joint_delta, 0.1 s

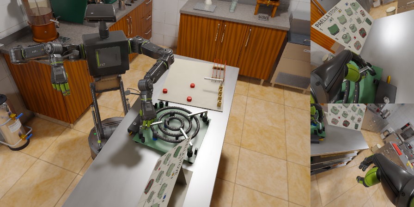R joints 129 67 -96 116 88 -86 49, 441 -283 1167, 0 0 -100, 100 0 0, 24, tips 15 28 125, 23 66 125, 6 66 125, -10 40 66, -22 39 59. L joints 101 21 -102 69 77 -56 61, 662 72 1013, 1 -17 -99, -100 -3 0, 13, tips 15 -32 125, 24 -60 125, 6 -60 126, -10 -43 56, -22 -42 51. Torso joints 410. Base. Camera 1520 -183 1948, -71 26 -65, 32 95 3

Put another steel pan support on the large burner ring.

R500500500500500500500501t499500500i500500500m500500500r500500500l500500500 L500500500500500500500516t500507500i500492500m500491500r500502504l500501504 B500500500
